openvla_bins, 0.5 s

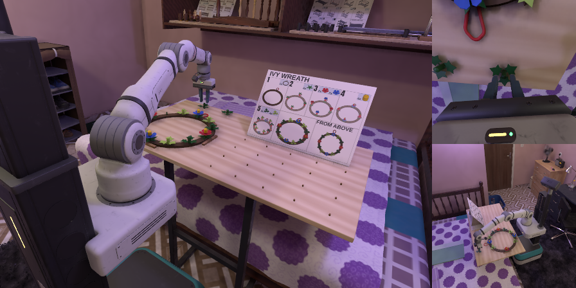R -64 -241 1372, -1 84 54, -92 -22 33, 26. Base. Camera 506, 4 -88 -47

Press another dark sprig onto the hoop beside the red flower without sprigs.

127 139 134 128 128 128 60 128 128 128
